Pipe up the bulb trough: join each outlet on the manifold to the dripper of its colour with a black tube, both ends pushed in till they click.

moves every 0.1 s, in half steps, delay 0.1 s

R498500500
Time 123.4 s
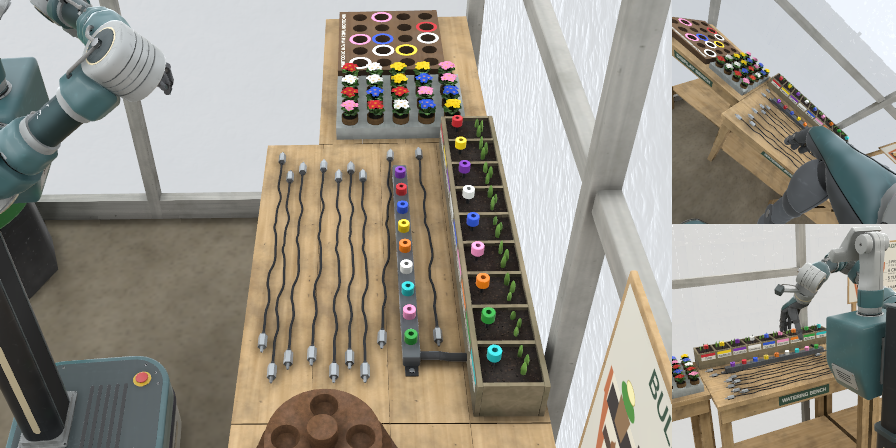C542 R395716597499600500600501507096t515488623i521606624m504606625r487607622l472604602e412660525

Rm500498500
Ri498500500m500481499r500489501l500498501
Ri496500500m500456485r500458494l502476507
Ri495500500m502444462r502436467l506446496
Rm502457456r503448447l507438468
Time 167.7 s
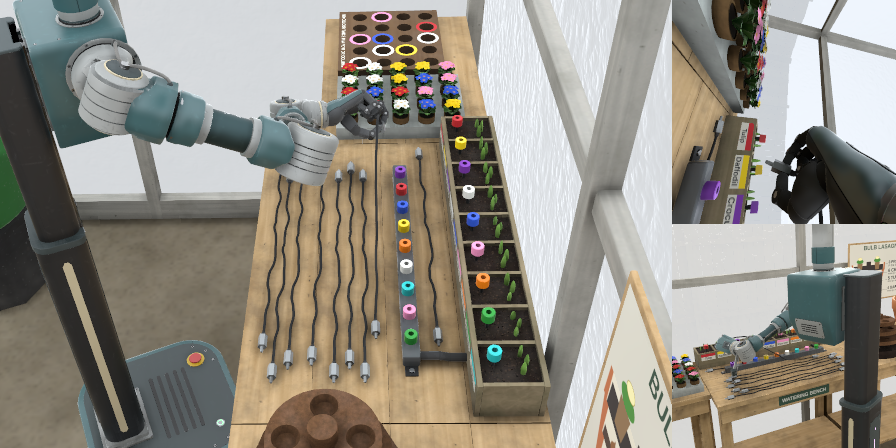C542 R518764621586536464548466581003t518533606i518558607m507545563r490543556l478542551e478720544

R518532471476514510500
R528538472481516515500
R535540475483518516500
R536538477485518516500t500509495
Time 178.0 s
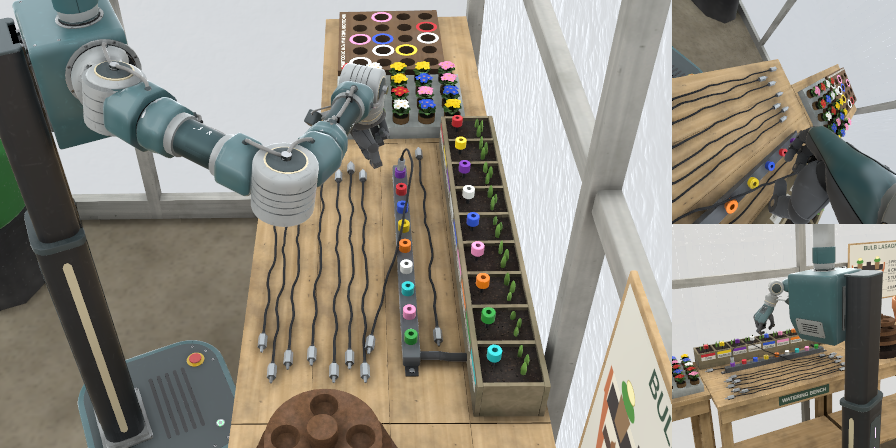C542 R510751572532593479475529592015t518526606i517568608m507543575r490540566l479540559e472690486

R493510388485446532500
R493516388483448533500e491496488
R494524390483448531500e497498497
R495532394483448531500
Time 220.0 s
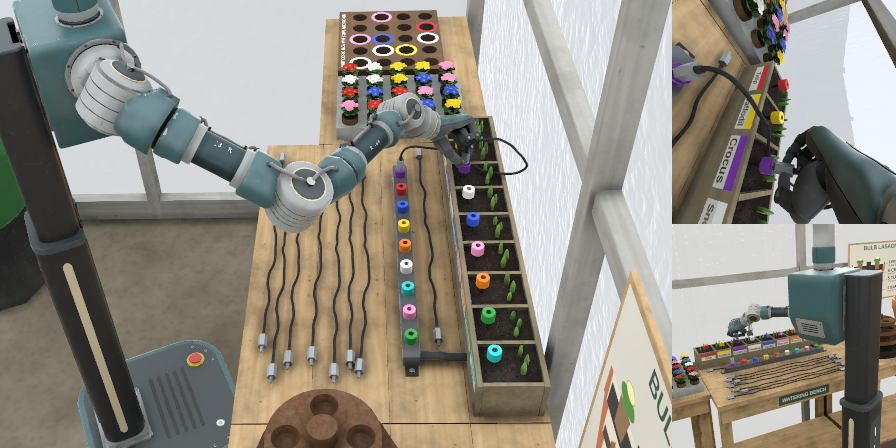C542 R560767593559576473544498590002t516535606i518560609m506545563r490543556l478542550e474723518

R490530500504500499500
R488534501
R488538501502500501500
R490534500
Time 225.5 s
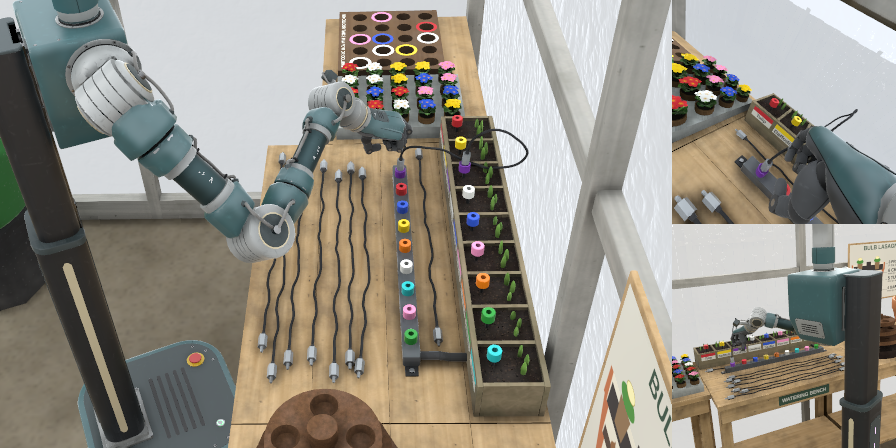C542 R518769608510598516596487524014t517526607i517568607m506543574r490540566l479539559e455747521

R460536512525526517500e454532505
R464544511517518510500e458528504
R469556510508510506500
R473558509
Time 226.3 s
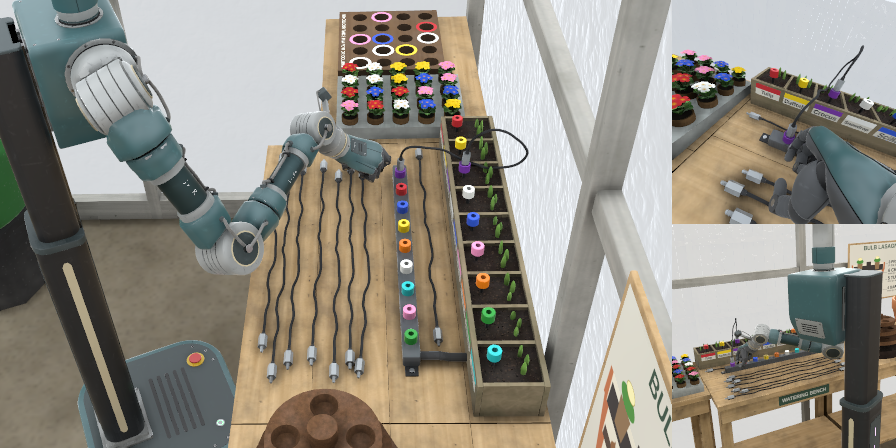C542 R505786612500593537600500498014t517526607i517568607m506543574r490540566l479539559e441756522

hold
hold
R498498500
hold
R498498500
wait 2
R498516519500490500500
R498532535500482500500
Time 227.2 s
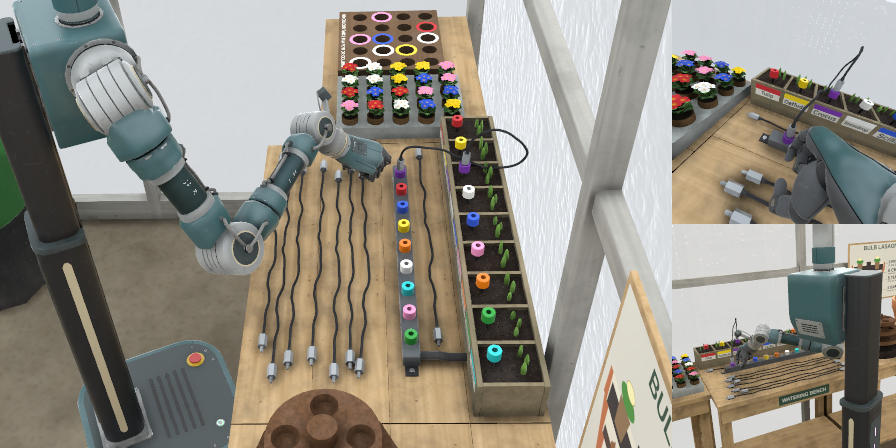C542 R506785612500593537600500498014t517526607i517568607m506543574r490540566l479539559e441756522

R496540544500478500500
R498538542500480498500
R498536527500488500500
R498532511
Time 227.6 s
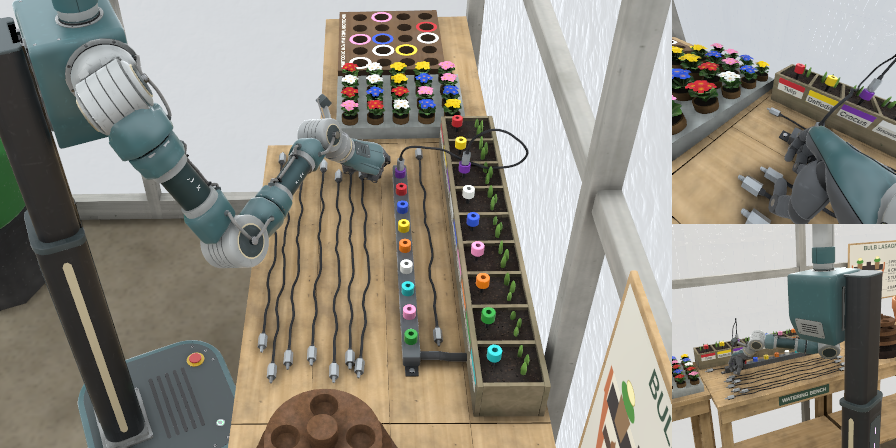C542 R505794620495593536599500513014t517526607i517568607m506543574r490540566l479539559e443756526

R502520501
R506510499
R504510499
R498516500
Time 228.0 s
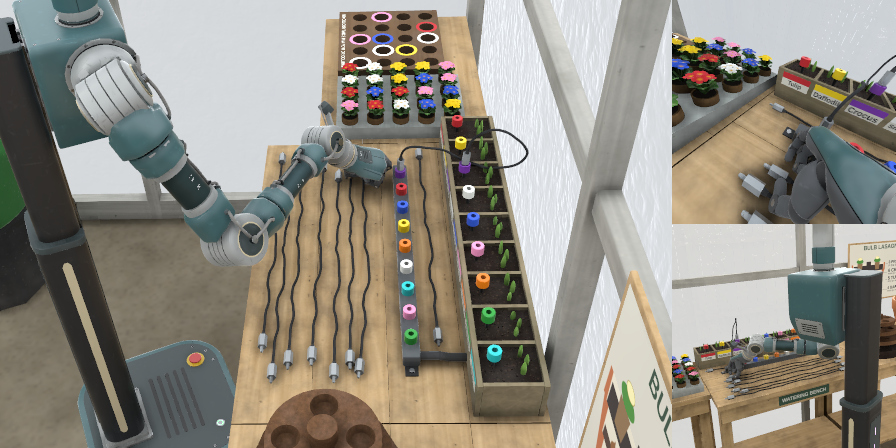C542 R506798621494593537599501514014t517526607i517568607m506543574r490540566l479539559e443756527

R494512501
hold
hold
R496504501500498498500t500505500i501495500
hold
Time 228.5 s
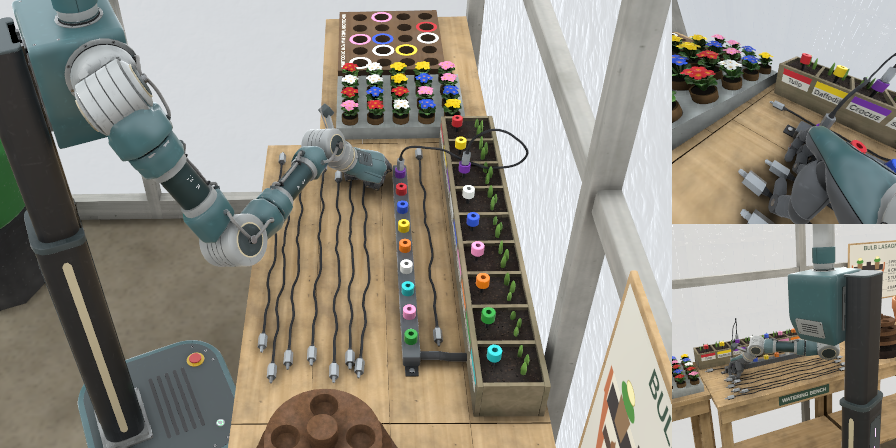C542 R506800621494593537599501514014t518526606i517568607m506543574r490540566l479539559e443756527

R498502500
R500502500500500500500i500495500
R500502500500498500500
Rt500503500i500495501
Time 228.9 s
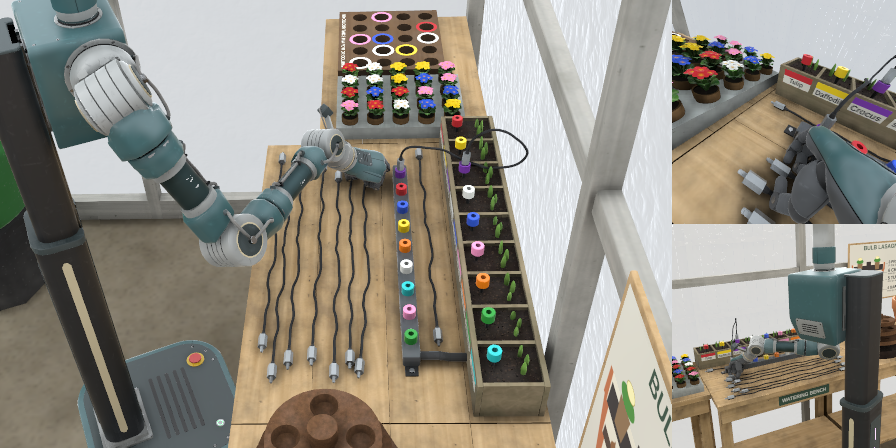C542 R506800621494593537599500515009t518529607i518562608m506543574r490540566l479539559e443756527

Rt500504500i500499500
R498500500500498498500t500507497i501493497m500500499r500500498
R498490500t501515492i503486491m500500497r500500497l500500498e509494494
R498476499t501520488i504481487
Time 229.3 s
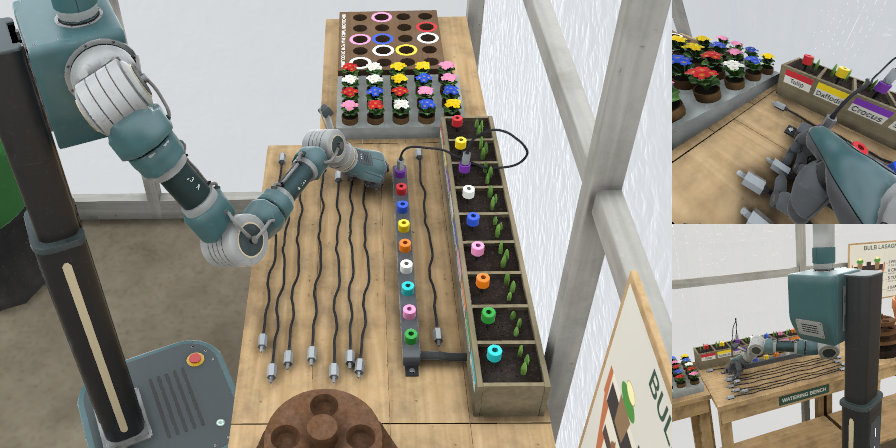C542 R506800621493593537599500517006t518531607i518560608m506543574r490540566l479539559e443756527

R498456490t502520489i504481488m500500497r500500497l501500497
R497444480m500500497r500500497l501501497
R496438474m500500497r500500497
R496442476m500500497r500500497l500500498
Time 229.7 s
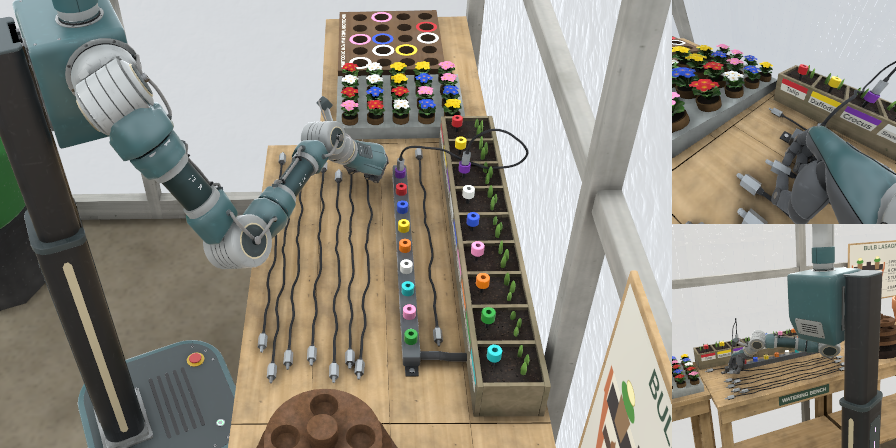C542 R506792619494593537599500517002t517533606i519558607m506543570r490540562l479539556e445754524

R496462484m500500497r500500497l500500498
hold
Rm500500497r500501497l500501498
hold
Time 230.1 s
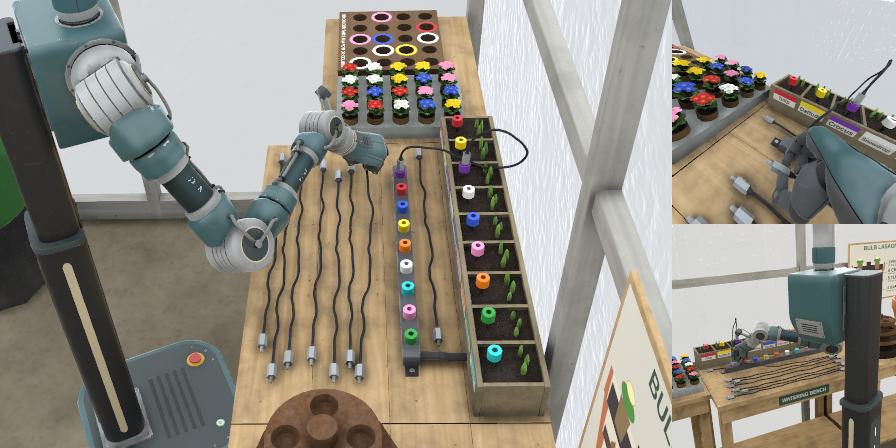C542 R506784615494593537599500517002t518534606i519558607m506543567r490540559l479539553e446753520

hold
Rm500501498r500501499l500501499
hold
hold
Rm500501499r499501499l500501499
R496500501
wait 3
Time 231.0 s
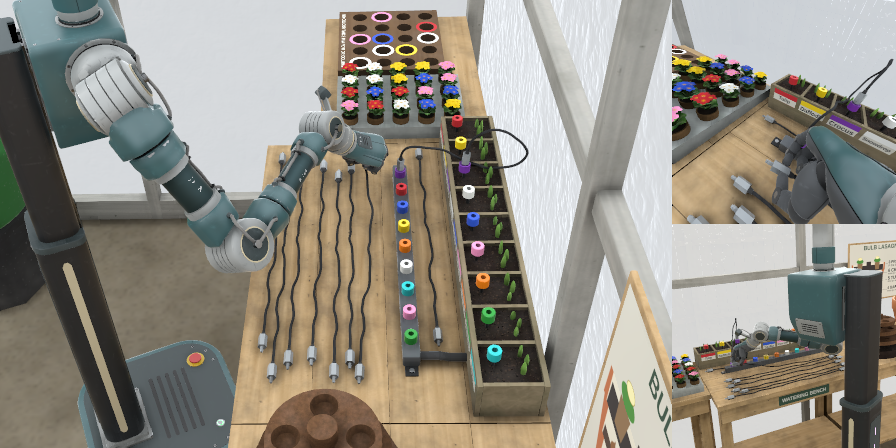C542 R506784615494593537599500517003t518534606i519558607m506545563r490542556l478542551e446753520

hold
R500488498479492489500
R501478496459486475500
R503470495449482469500e544474520
R502470493449482469500
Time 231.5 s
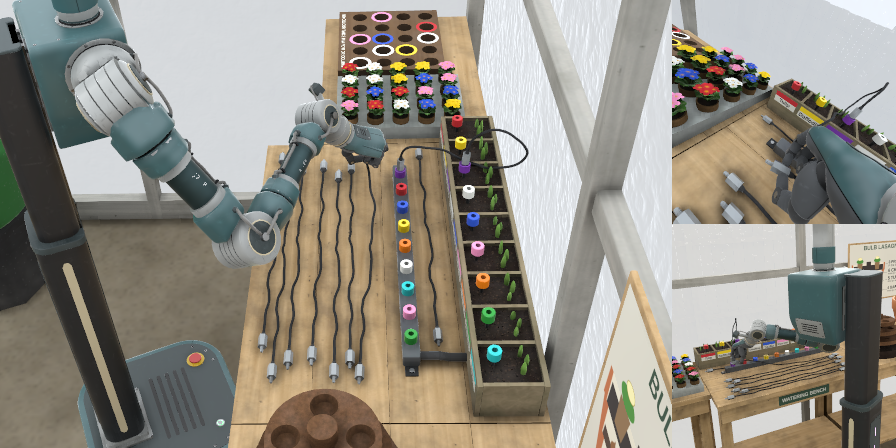C542 R507782614502598519597493524003t518534606i519558607m506545563r490542556l478542551e449751522

R504468491449482467500
R502466491449482469500
R502464489449482469500
R503462489449482469500
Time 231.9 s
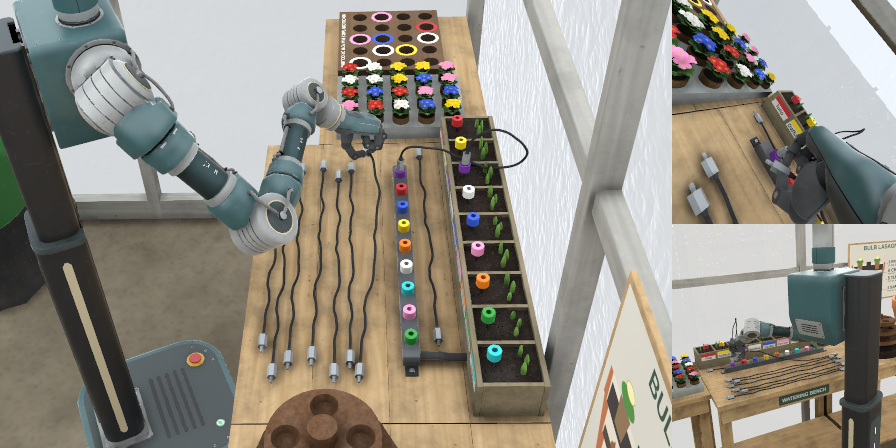C542 R509775611525596484590484541003t518534606i519558607m506545563r490542556l478542551e457746527

R505462486449482469500
R506464482449482469500e533468508
R506472474449482469500e530468497
R508480467449482469500
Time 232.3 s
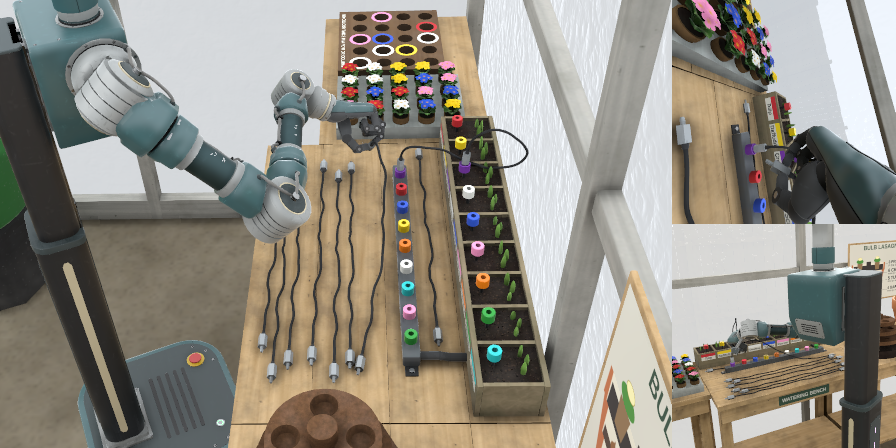C542 R511766606548576457579483559003t518534606i519558607m506545563r490542556l478542551e464741530

R510494458449482469500
R512506448450484471500
R516516440457486476500
R520522439469488481500
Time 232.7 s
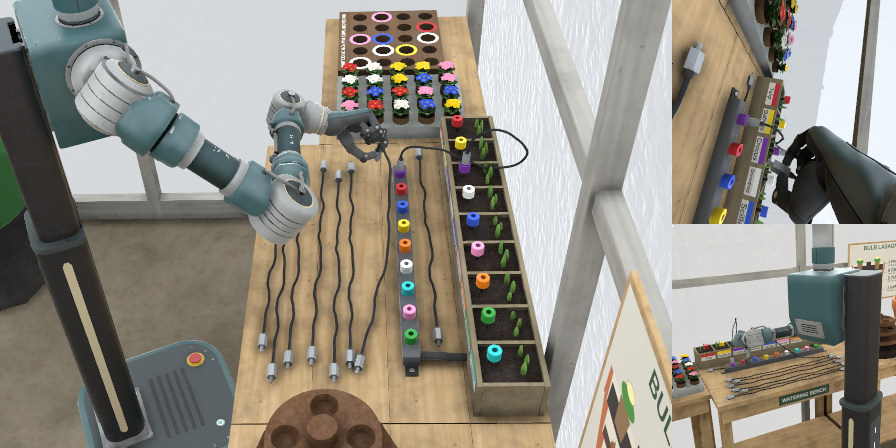C542 R515765595568545442568492573003t518534606i519558607m506545563r490542556l478542551e467736525

R525530444483494490500e501486452
R532536453495498495500e499488463
R540540463
R542544469
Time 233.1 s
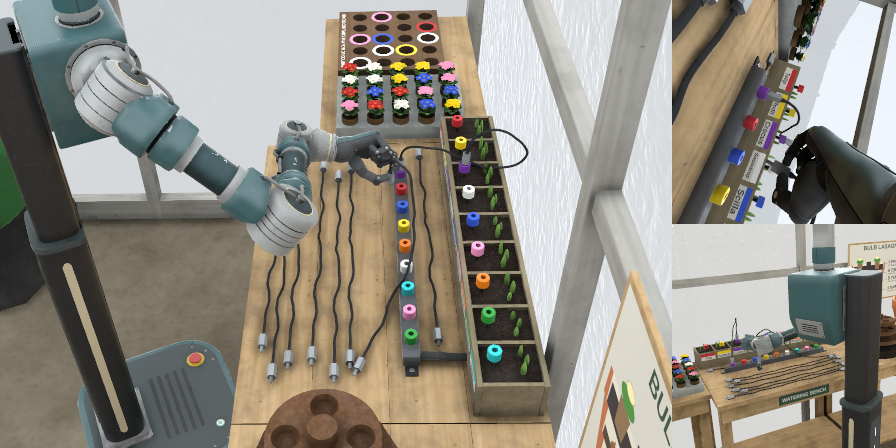C542 R520770585573534441564495577003t518534606i519558607m506545563r490542556l478542551e467733515

R527528483
R509510494
hold
hold
hold
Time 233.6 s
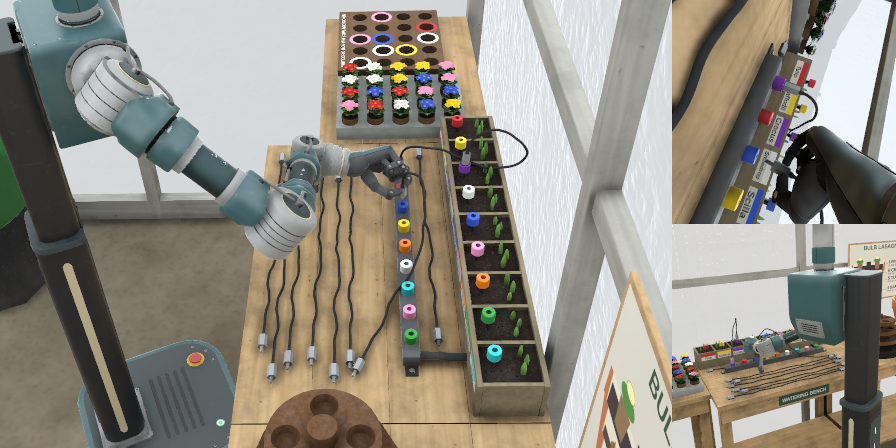C542 R527776581573534441564495577003t518534606i519558607m506545563r490542556l478542551e466733513

hold
R499508504488500509500
R502516508477500516500
R502514508482500513500
R499512504
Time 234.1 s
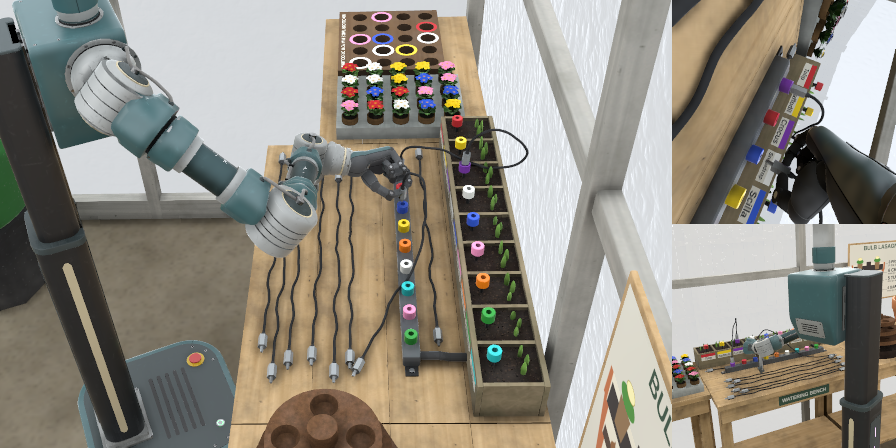C542 R527778581571533438564505577003t518534606i519558607m506545563r490542556l478542551e467733515

R498510500
R498510499
R498508500
R496510501
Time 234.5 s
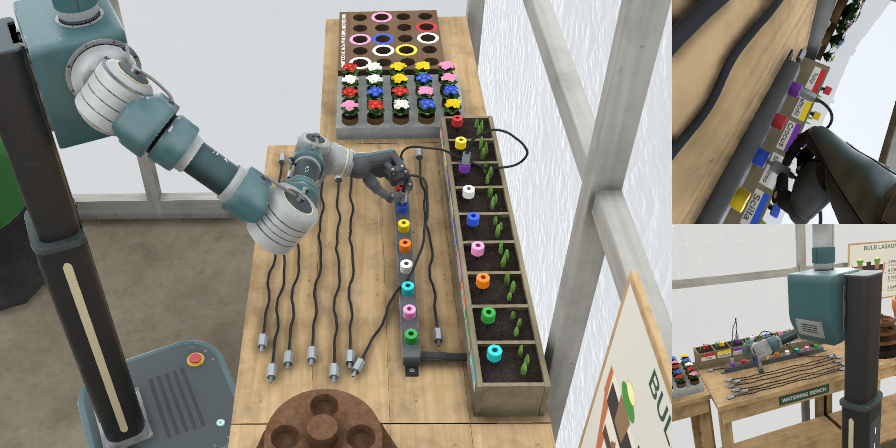C542 R527780582571533437564508576003t518534606i519558607m506545563r490542556l478542551e467734516

hold
hold
R496504501498500500500
hold
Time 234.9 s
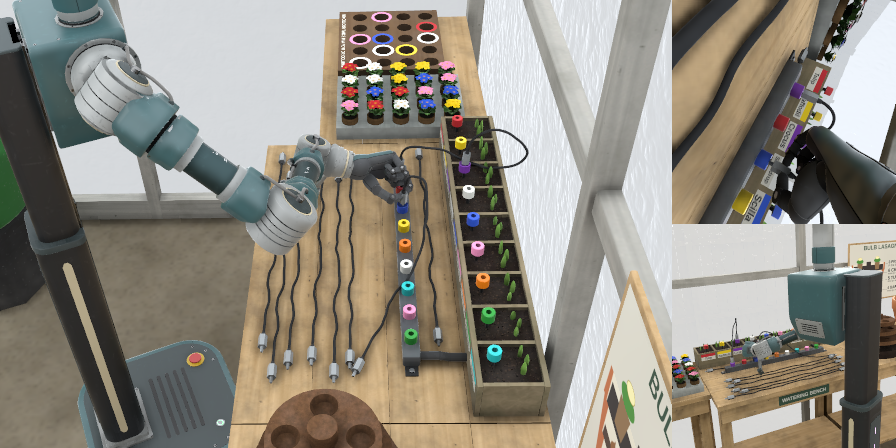C542 R527781582571533437564508576003t517534606i519558607m506545563r490542556l478542551e467734517

hold
hold
R496502499511500510500t502518489i503483489r500501500
R496502499524500521500t502517490i503483490
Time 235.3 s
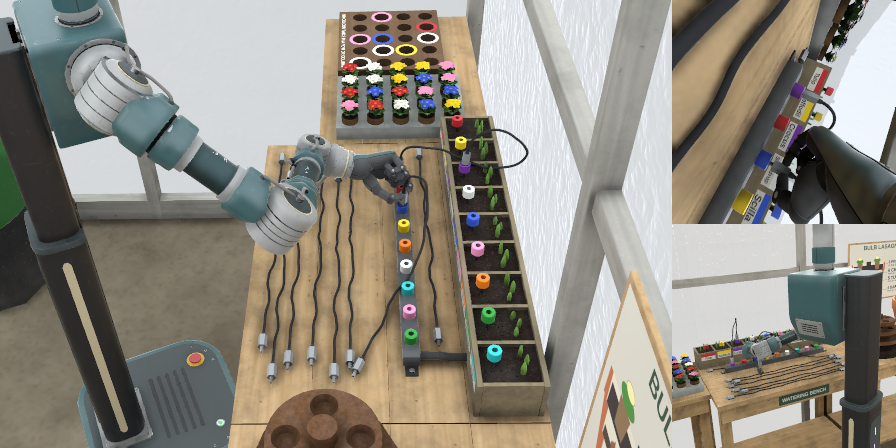C542 R527781582570533437564509576003t517534606i519558607m506545563r490542556l478542551e467734517

R494502499529500526500t502516490i503484490e503486470
R492504500529500526500t502515490
R490504502529500526500t503515491i503484490
R489504505529500526500
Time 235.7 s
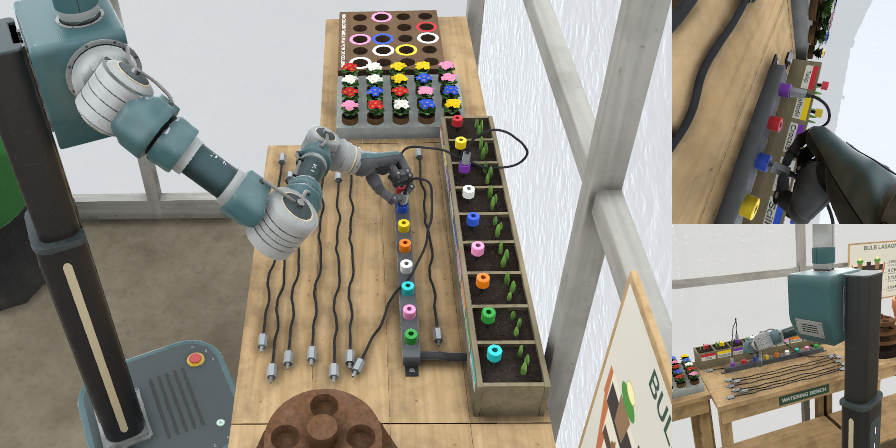C542 R527782581563554444564505577003t516534607i519558608m506545563r490543556l478542551e467732511

R487504505527500526500i503485490
R487504505527500524500t503514491
R487508505516500517500
R486512503t503515491i503482489
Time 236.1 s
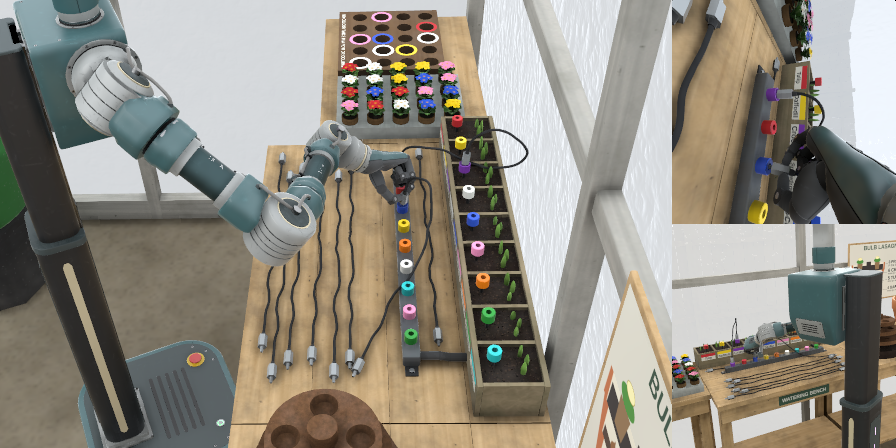C542 R527783582551575457564500577003t516534607i519559609m506545563r490543556l478542551e466730506

R486516503
R486518501
R488518501
hold
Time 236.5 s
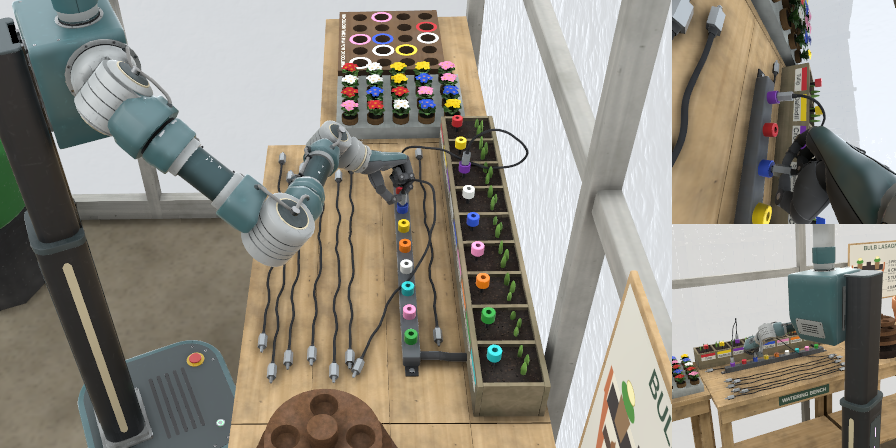C542 R526784582550576458564500577003t514534606i518559608m506545563r490543556l478542551e466730505

R493512498500500502500
R493512498
hold
hold
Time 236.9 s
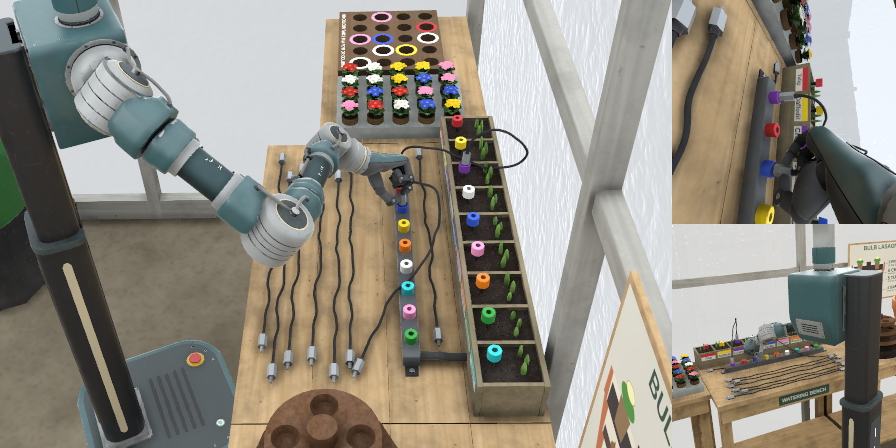C542 R526784582550576459564499577003t515534607i518559608m506545563r490543556l478542550e466730505

R492508500
hold
R492510500
R491512498502500500500
R491516498504500499500
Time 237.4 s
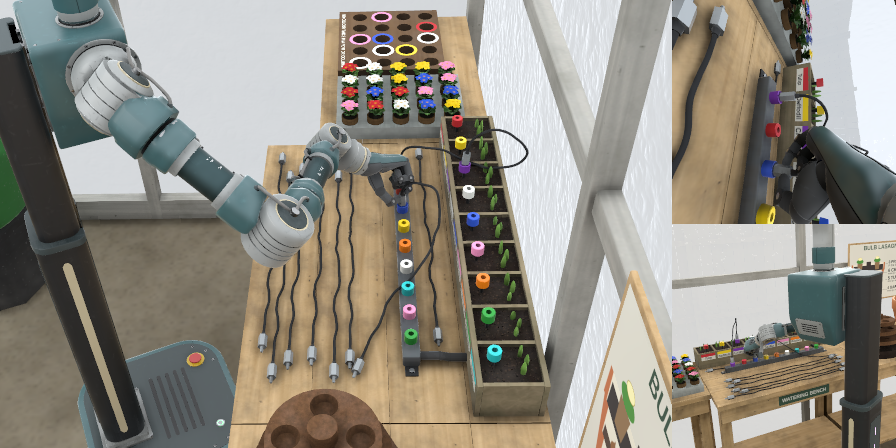C542 R526785582550576459564499577003t515534607i518559608m506545563r490543556l478542550e466730505

R491520496504500499500
R491524496501500498500
R489528497502500500500
R489530497502500500500
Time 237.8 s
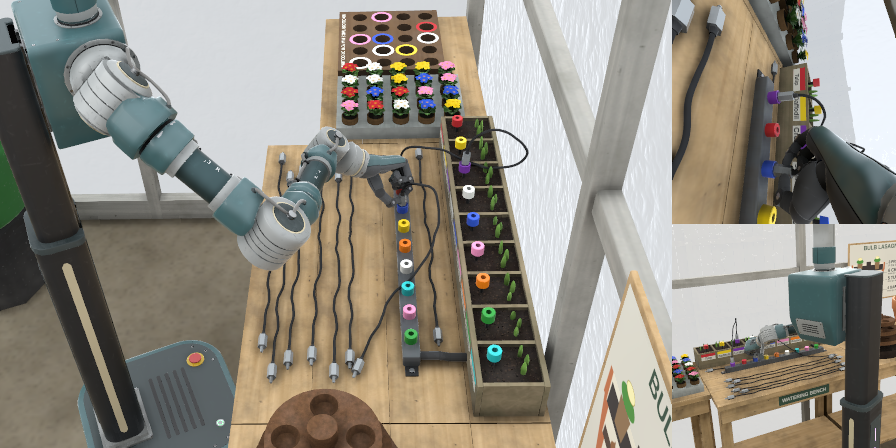C542 R526785582552576461564495577003t514534606i518559608m506545563r490543556l478542550e465731504

R489532497502498500500
R488532495
hold
hold
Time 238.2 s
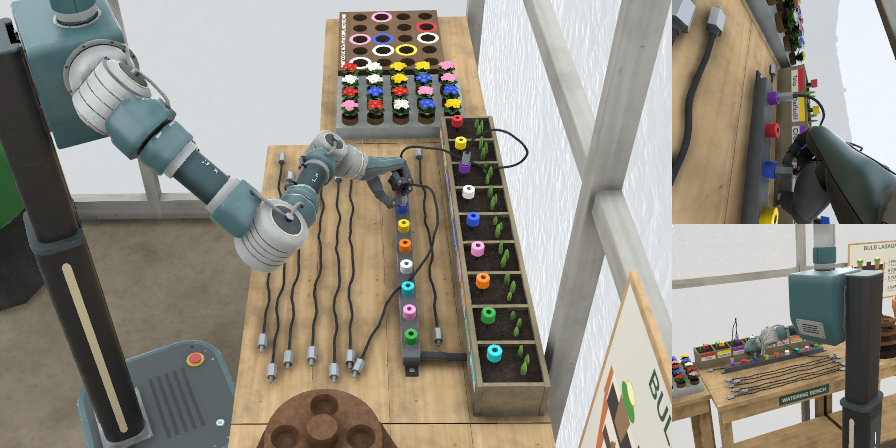C542 R526785582554576463563492577003t513534605i518560609m506545563r490543556l478542551e464732503

R493516498e502496500
R496502501
R496496501
R496494501500500500500
R496494499
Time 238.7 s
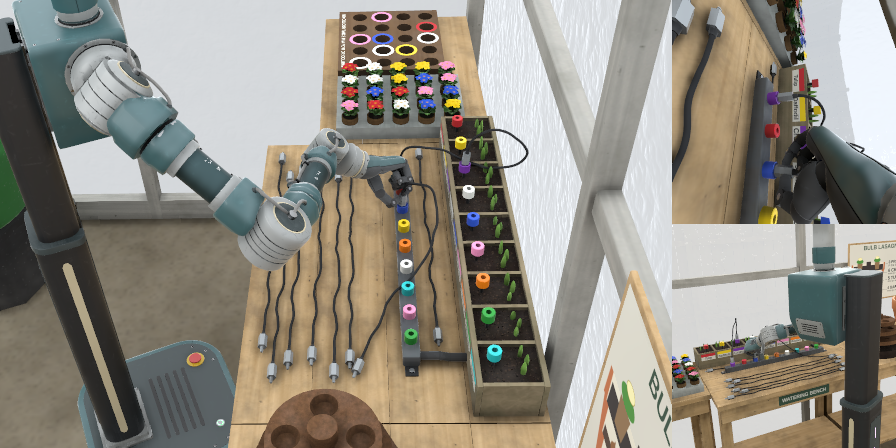C542 R526785582553576463564494577003t514534606i519559609m506545563r490543556l478542551e465730503

R496494499
hold
R496494501
hold
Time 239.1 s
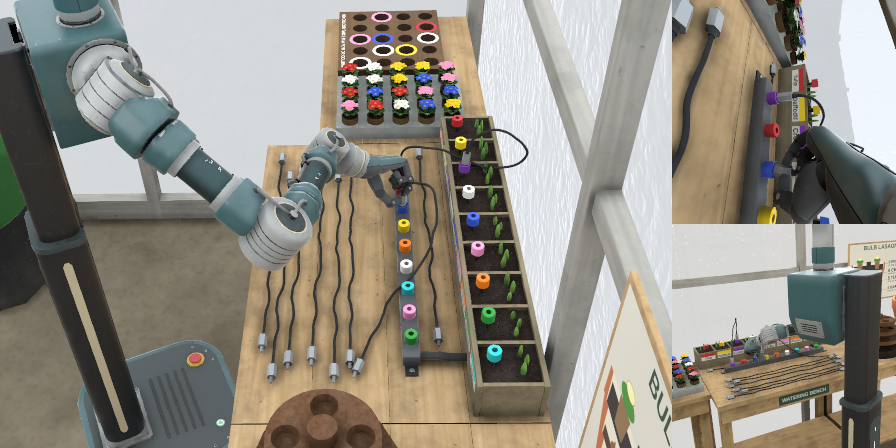C542 R526785582553576463564494577003t515534607i519558609m506545563r490543556l478542551e465730503

hold
R496494501t504516490
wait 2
Rt504514492i503485491m500500501l500500501
Rt503506496i501494495m500499505r500498503l501499503
Rt503497499i500505498m500498510r500498507l501497507
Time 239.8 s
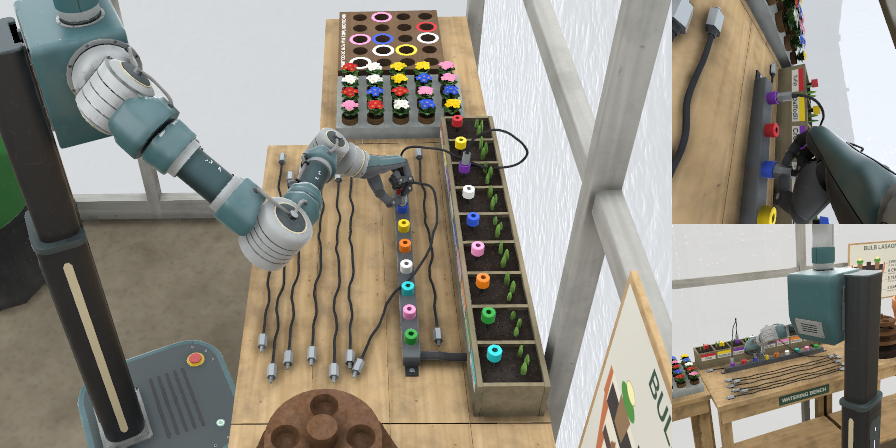C542 R526785582553576463564494577003t515533607i518558609m506545563r490543556l478542551e465730503

Rt502493501i499509499m500500508r500498506l501498507
Rt502491501i499510499m500500506r500499505
Rt500494500i499506500r500500504l501499502
Rt500498499m500499502r500500504l500500502
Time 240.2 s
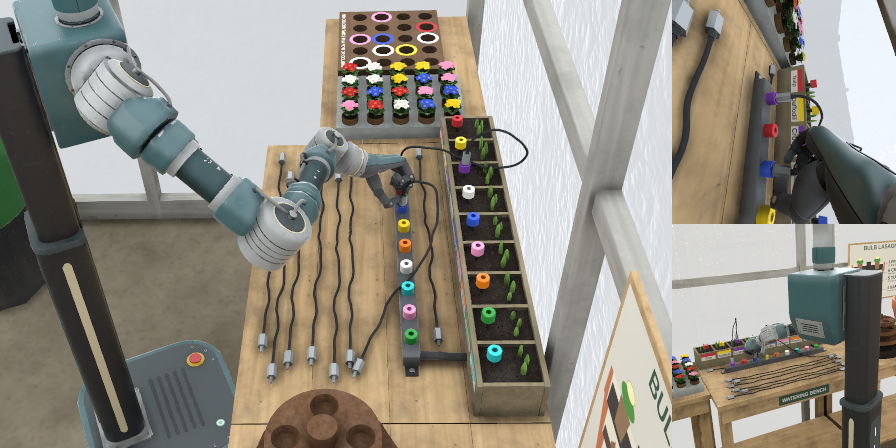C542 R525784582553576463564493577012t517528607i518566608m506544572r490540562l479539558e465730503

Ri500499500r500500505
R495494503t500501500m500500501r500500505l500500501
R489486507
R486480510r500501502
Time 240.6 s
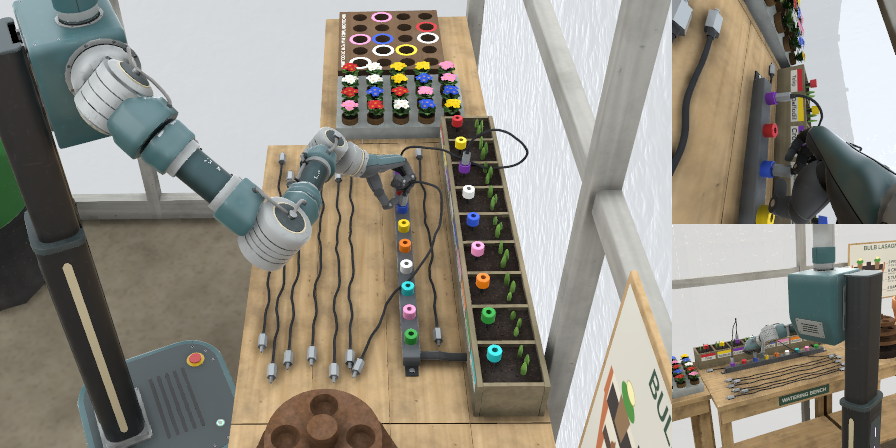C542 R526784582553576463564493577015t517526606i517568607m506543574r490540567l478539560e465730503

R482480511
R473472517r500500498
R460460528
R447450538r500500498
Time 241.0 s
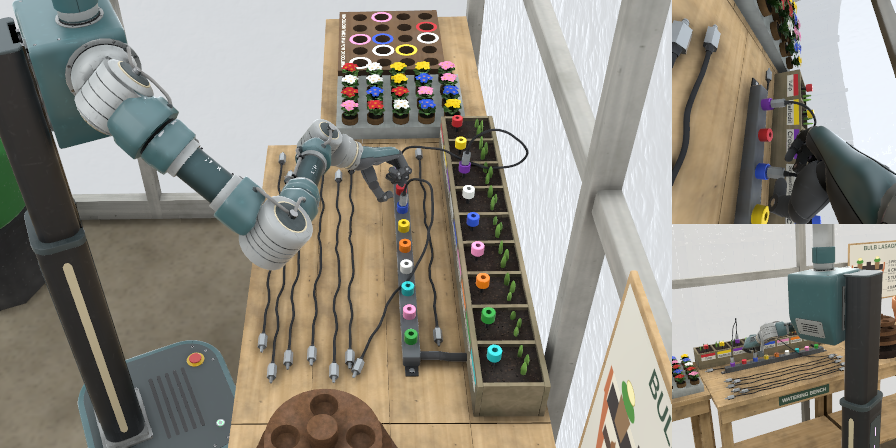C542 R522779585553576463564493577014t517527606i517567607m506544574r490540569l479539560e465730504

R440446541r500500498
R452458530e510500524
R475478516
hold
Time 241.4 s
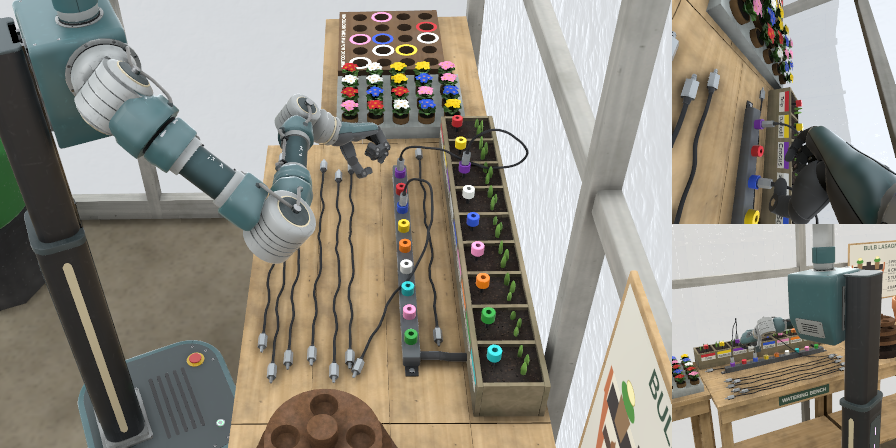C542 R512769592553576463564493577014t517527606i517567607m506544574r490540567l479539560e467731509

R498500500
hold
R494496508509508502500
R490490517523524509500
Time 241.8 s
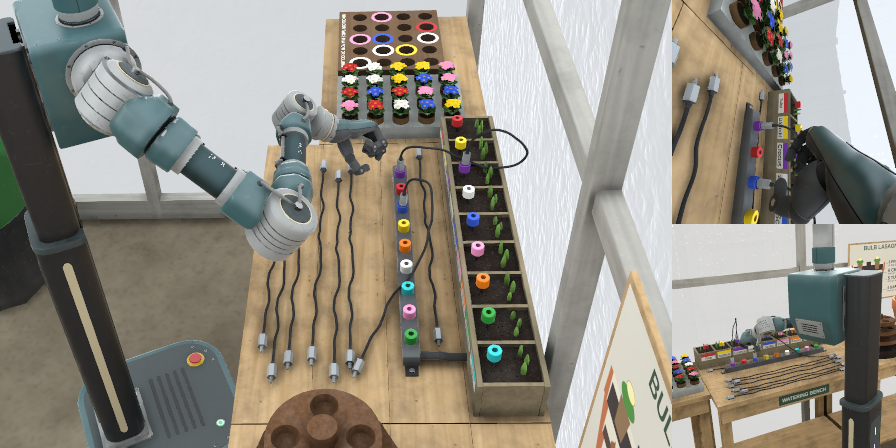C542 R511769593553576463564493577014t517527606i517567607m506544574r490540566l479539560e467731509

R488484526534534514500
R486484528539538515500
R486488528540538513500
R486498526540538513500
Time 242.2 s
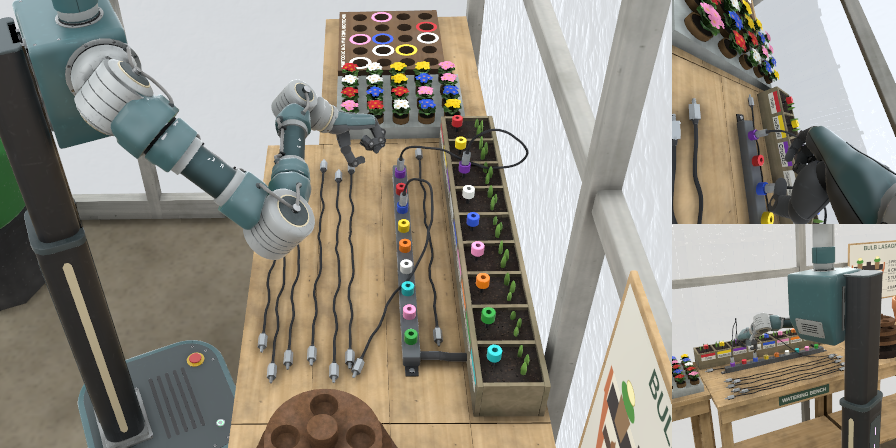C542 R509767597539587471579484559014t517527606i517567607m506544574r490540566l479539560e465735514

R486506528538538513500e482528527
R486510528538538513500
R486512528538538513500
R484514529540538513500
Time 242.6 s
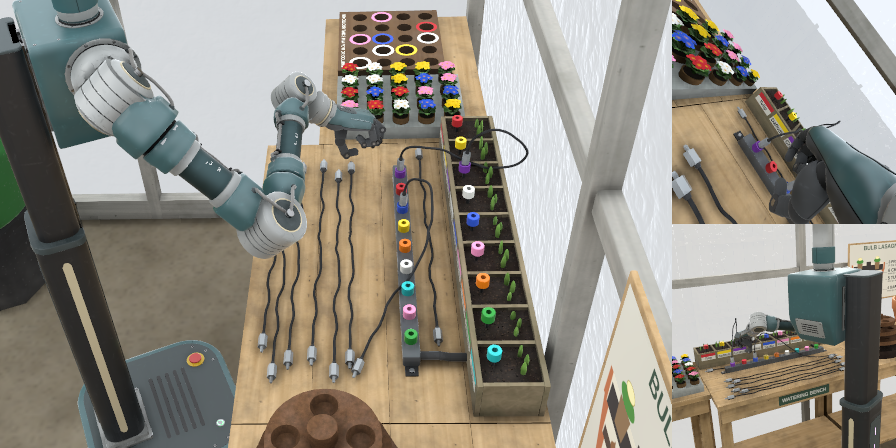C542 R506768604524596489594480529014t517527606i517567607m506544574r490540566l479539560e461742521

R484512529540538513500
R486512528538538513500
R485512530539536515500
R485512530541536515500e465526527
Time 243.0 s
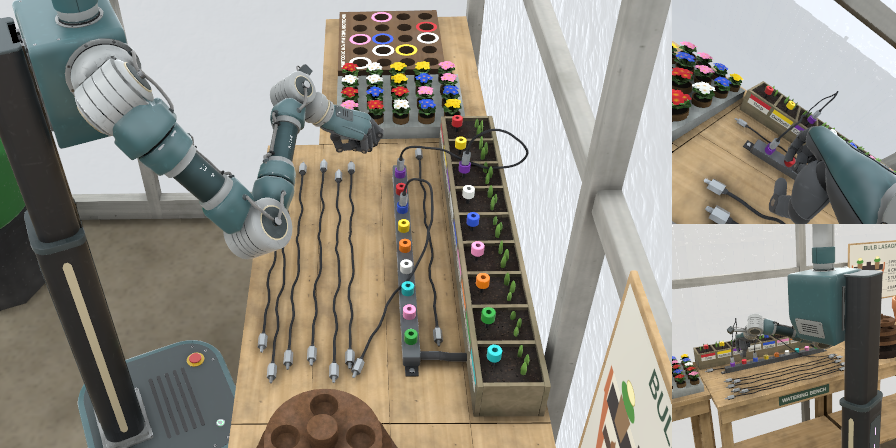C542 R503770610515598509599485501014t517527606i517567607m506544574r490540566l479539560e454749527

R486522528534532512500
R487538524525526508500
R489552521516516504500
R490562519
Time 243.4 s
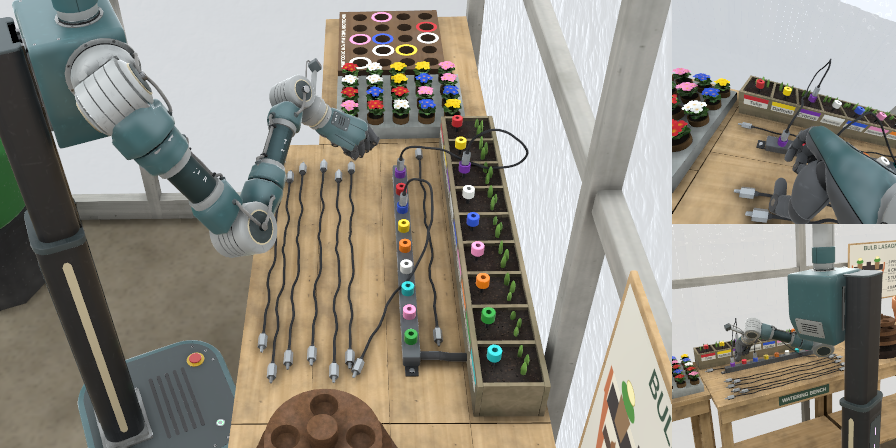C542 R500776617511594533596499472014t517527606i517567607m506544574r490540566l479539560e446754532

R493552514
R496526507
hold
hold
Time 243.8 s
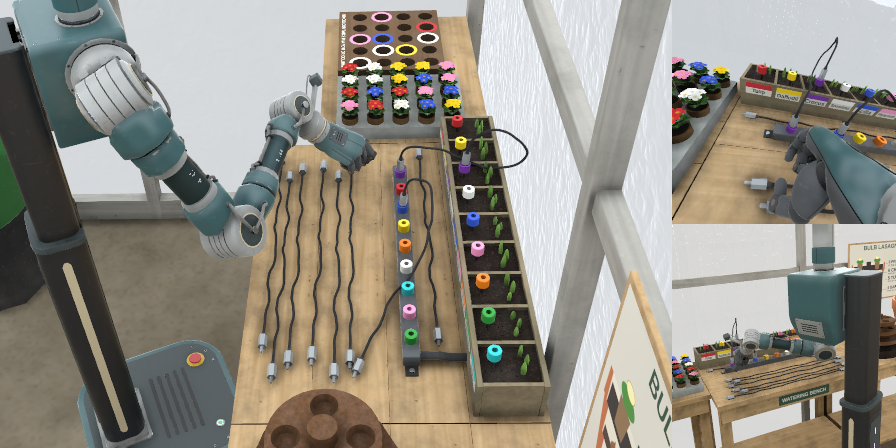C542 R499785620511593535595500469014t517527606i517567607m506544574r490540566l479539560e442757534

hold
hold
R498516515
R498534527e502500518
R500544533500498500500
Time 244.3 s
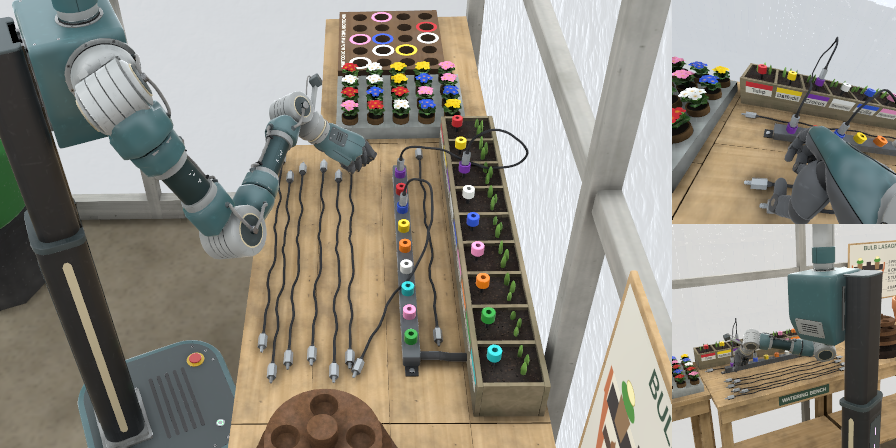C542 R499787621511593535595500469014t517527606i517567607m506544574r490540566l479539560e442757534

R501540531
R500536518
R500528508
R506518501
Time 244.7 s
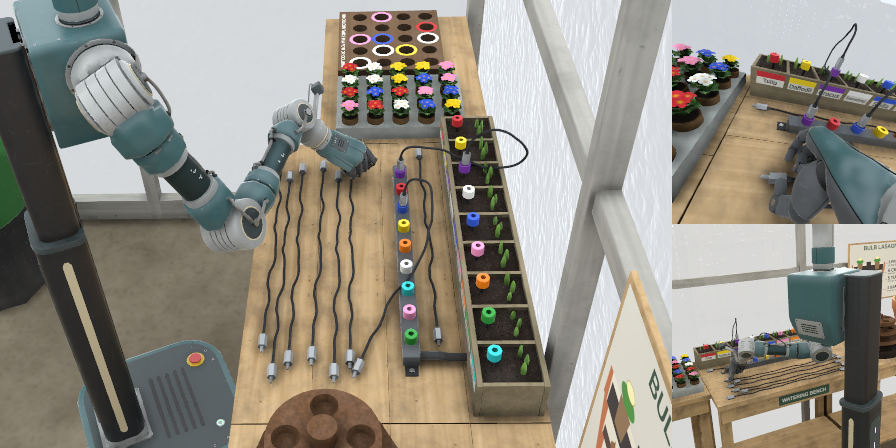C542 R499795626511593535596500470014t517527606i517567607m506544574r490540566l479539560e441757539

R516506500
R523502501
R521502501
R511508502
